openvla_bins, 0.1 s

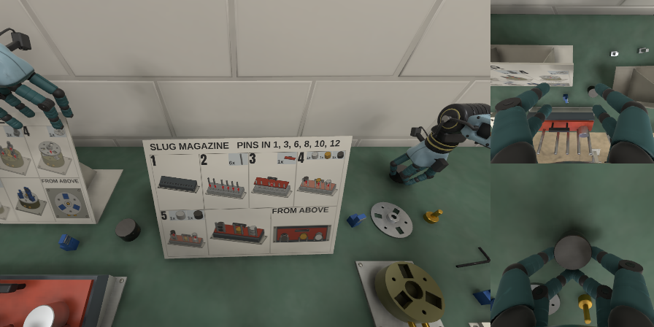R 491 40 636, 0 64 77, 100 0 0, 42, tips 19 -28 130, 19 30 131, -19 5 129, -19 -4 130. L -412 -94 420, 0 64 77, 100 0 0, 64, tips 18 40 131, 19 -40 131, -19 -40 131, -19 40 131. Base. Head 0 50. Camera 552, 0 -64 -77

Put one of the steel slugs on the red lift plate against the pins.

128 119 116 128 128 128 63 128 128 128 128 128 128 128 128 128 128 128 128 128 128 128 128 128 128 146 128 128 128 128 128 128 128 128 128 128 128 128 128 128 128 128 128
